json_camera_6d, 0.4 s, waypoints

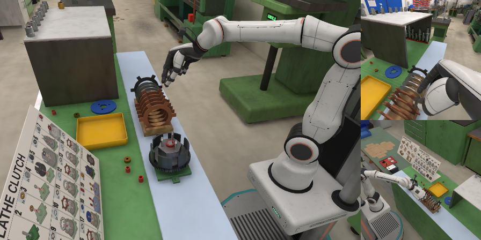R -59 -164 1042, -46 84 29, -39 -48 78, 3, tips 21 49 177, 22 84 178, 9 62 106, -14 57 93, -30 55 84. Base. Camera 1498, 4 -81 -59
{"arm": {"position": [-0.059, -0.164, 1.042], "rotation": [-0.801, -0.245, -0.546, -0.387, -0.484, 0.785], "gripper": 0.003, "thumb": [0.021, 0.049, 0.177], "index": [0.022, 0.084, 0.178], "middle": [0.009, 0.062, 0.106], "ring": [-0.014, 0.057, 0.093], "little": [-0.030, 0.055, 0.084]}, "base": [0.000, 0.000, 0.000]}

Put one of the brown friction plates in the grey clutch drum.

{"arm": {"position": [-0.071, -0.156, 1.060], "rotation": [-0.803, -0.271, -0.531, -0.353, -0.502, 0.789], "gripper": 0.002, "thumb": [0.021, 0.049, 0.176], "index": [0.023, 0.084, 0.179], "middle": [0.009, 0.062, 0.106], "ring": [-0.014, 0.057, 0.093], "little": [-0.030, 0.056, 0.085]}, "base": [0.000, 0.000, 0.000]}
